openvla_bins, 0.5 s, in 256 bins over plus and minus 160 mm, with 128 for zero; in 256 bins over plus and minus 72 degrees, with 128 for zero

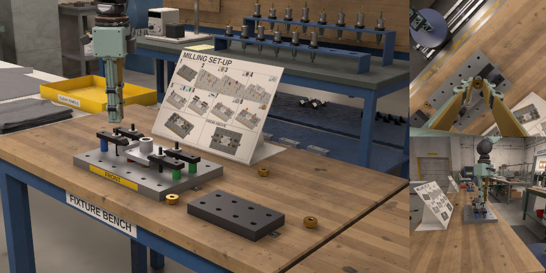R -247 -67 1540, -1 95 32, 7 -31 95, 30. Camera 1436, 1 -95 -32

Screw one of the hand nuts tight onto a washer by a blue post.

128 130 130 128 127 128 0
